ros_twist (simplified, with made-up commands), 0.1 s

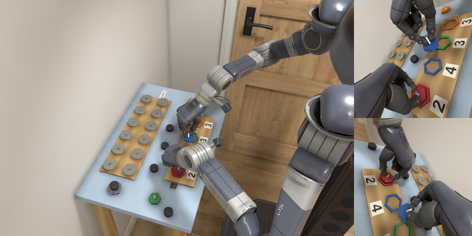R 445 -19 85, 2 2 -100, 74 67 3, 0, tips 15 38 125, 16 55 126, 6 45 63, -10 42 56, -22 41 51. L 444 106 42, 2 -3 -100, -79 62 -4, 7, tips 15 -31 124, 15 -63 126, 6 -43 70, -10 -41 61, -21 -39 56. Base. Camera 257 710 935, 21 -67 -72, -95 -30 0

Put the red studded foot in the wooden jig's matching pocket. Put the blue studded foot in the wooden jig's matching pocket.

right_twist: {linear: {x: -0.001, y: 0.010, z: -0.006}, angular: {x: 0.00, y: 0.00, z: 0.00}}
right_gripper: {position: 0.000}
right_thumb: {thumb_x: 0.000, thumb_y: 0.000, thumb_z: 0.000}
right_index: {index_x: 0.000, index_y: 0.000, index_z: 0.000}
right_middle: {middle_x: 0.000, middle_y: 0.000, middle_z: 0.000}
right_ring: {ring_x: 0.000, ring_y: 0.000, ring_z: 0.000}
right_little: {little_x: 0.000, little_y: 0.000, little_z: 0.000}
left_twist: {linear: {x: 0.000, y: 0.000, z: 0.060}, angular: {x: 0.00, y: 0.00, z: 0.00}}
left_gripper: {position: 0.006}
left_thumb: {thumb_x: 0.000, thumb_y: 0.000, thumb_z: 0.000}
left_index: {index_x: 0.000, index_y: 0.000, index_z: 0.000}
left_middle: {middle_x: 0.000, middle_y: 0.019, middle_z: 0.007}
left_ring: {ring_x: 0.000, ring_y: 0.000, ring_z: 0.000}
left_little: {little_x: 0.000, little_y: 0.000, little_z: 0.000}
cmd_vel: {linear: {x: 0.000, y: 0.000}, angular: {z: 0.00}}
